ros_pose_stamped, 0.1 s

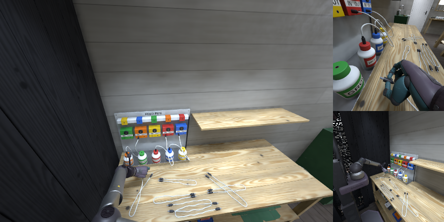R 619 248 87, 53 -5 -85, -8 -100 0, 1, tips 18 34 106, 19 57 109, 7 45 63, -10 43 56, -22 42 51. Base. Camera 33 145 929, 87 -12 -47, -13 -99 0
pose: {position: {x: 0.6188, y: 0.2478, z: 0.0875}, orientation: {x: 0.961, y: -0.040, z: 0.274, w: 0.013}}
gripper: {position: 0.0014}
thumb: {thumb_x: 0.0177, thumb_y: 0.0344, thumb_z: 0.1065}
index: {index_x: 0.0191, index_y: 0.0568, index_z: 0.1086}
middle: {middle_x: 0.0066, middle_y: 0.0449, middle_z: 0.0632}
ring: {ring_x: -0.0097, ring_y: 0.0428, ring_z: 0.0560}
little: {little_x: -0.0220, little_y: 0.0420, little_z: 0.0511}
base: {forward: 0.0000, left: 0.0000, turn_left: 0.000}

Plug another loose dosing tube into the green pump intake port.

pose: {position: {x: 0.6047, y: 0.2509, z: 0.1526}, orientation: {x: 0.961, y: -0.034, z: 0.274, w: 0.012}}
gripper: {position: 0.0000}
thumb: {thumb_x: 0.0206, thumb_y: 0.0513, thumb_z: 0.0966}
index: {index_x: 0.0215, index_y: 0.0411, index_z: 0.0985}
ring: {ring_x: -0.0098, ring_y: 0.0431, ring_z: 0.0558}
little: {little_x: -0.0217, little_y: 0.0421, little_z: 0.0512}
base: {forward: -0.0001, left: 0.0000, turn_left: 0.000}
